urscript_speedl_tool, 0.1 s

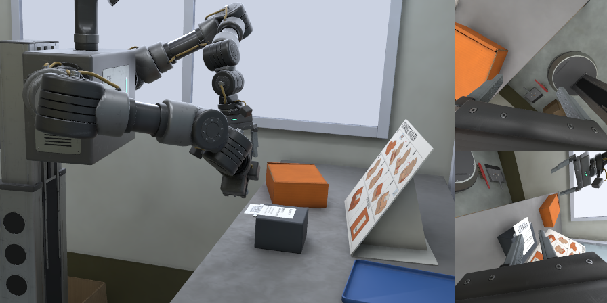R 52 337 1210, 21 52 83, 12 -85 51, 30. L 36 358 1561, 14 99 -4, -95 12 -29, 110. Base. Camera 500, 1 22 98, 100 -4 0

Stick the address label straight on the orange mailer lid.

speedl(in_tool([-0.007, -0.094, 0.085, -0.68, 0.00, -0.02]), a=5) # right
rq_move(184) # right
speedl(in_tool([0.000, 0.000, 0.000, 0.00, 0.00, 0.00]), a=5) # left
rq_move(0) # left
set_base([0.000, 0.000, 0.00])
